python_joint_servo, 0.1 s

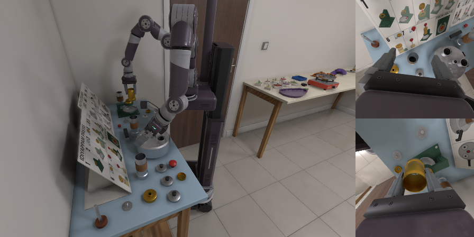R joints -4 44 -2 113 1 26 89, 447 -158 198, -1 0 -100, 100 8 -1, 52. L joints 82 21 22 125 75 43 15, 244 446 253, 65 -10 -76, -20 -98 -4, 94. Torso joints 777. Base. Camera 104 1021 690, -1 -86 -52, -100 0 2
right.servo_j([-0.074, 0.763, -0.039, 1.969, 0.011, 0.459, 1.559])
right.gripper.move(0.052)
left.servo_j([1.431, 0.373, 0.378, 2.180, 1.317, 0.742, 0.258])
left.gripper.move(0.094)
torso.move(0.777)
base.move(0.000, 0.000, 0.000)

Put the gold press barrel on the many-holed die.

right.servo_j([0.039, 0.804, -0.057, 1.881, 0.005, 0.525, 1.478])
right.gripper.move(0.038)
left.servo_j([1.431, 0.372, 0.378, 2.181, 1.318, 0.741, 0.257])
